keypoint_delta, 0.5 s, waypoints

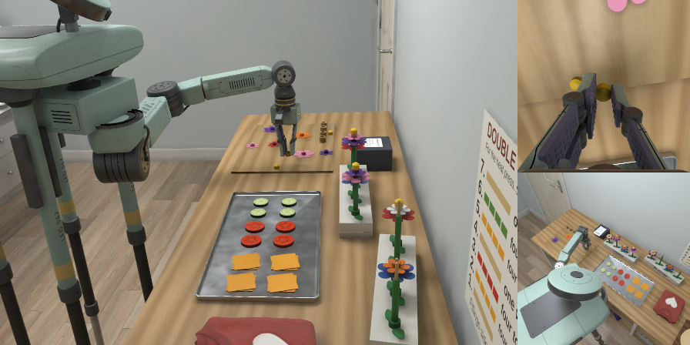R 50 605 1559, 1 100 1, 95 0 -32, 16. Base. Camera 1479, -3 40 92, 100 7 0

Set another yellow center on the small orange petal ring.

R509464302507500495493500500 B500500500
